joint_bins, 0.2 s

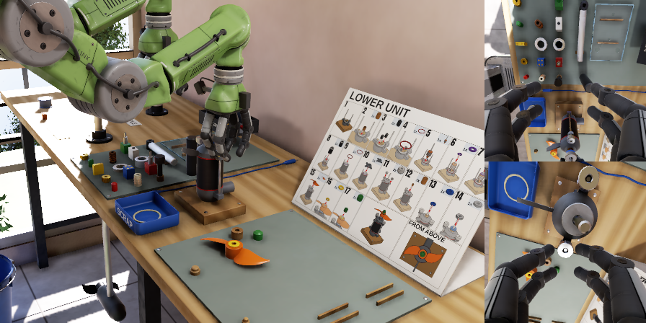R joints -19 31 7 70 126 139 127, 575 -28 153, 0 -1 -100, 95 31 0, 27, tips 18 -22 147, 18 21 147, -18 20 146, -18 -20 146. L joints 5 2 63 49 119 149 -66, 549 240 224, 0 0 -100, 100 0 0, 65, tips 19 41 146, 18 -41 147, -18 -41 147, -18 41 147. Torso joints 817. Base. Camera 20 -906 555, 52 77 -38, 84 -55 4

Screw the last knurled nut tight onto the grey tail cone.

128 128 128 128 128 128 128 26 128 135 128 128 121 128 128 122 129 128 134 129 128 128 128 128 128 128 128 132 128 128 128 128 128 128 128 128 128 128 128 128 128 128 128 128
